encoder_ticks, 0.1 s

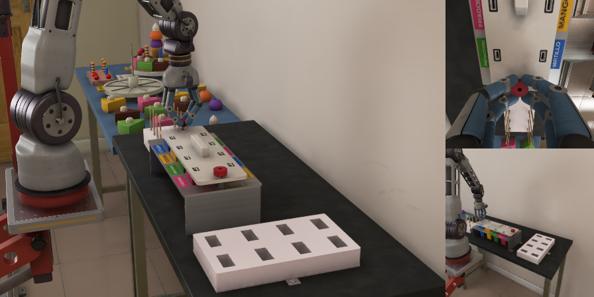R joints -23 9 130 0 41 -160, 636 148 151, 1 0 -100, -100 -4 -1, 4, tips 19 -10 146, 18 10 146, -18 10 147, -18 -10 146. Torso joints 413. Camera 222 -1509 698, 28 89 -35, 95 -31 -1
1790,2152,3526,2047,2510,233,4,19,-10,146,18,10,146,-18,10,147,-18,-10,146,413

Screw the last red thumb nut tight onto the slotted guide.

1789,2157,3529,2046,2502,319,3,18,-9,146,18,10,146,-18,10,147,-18,-10,145,413
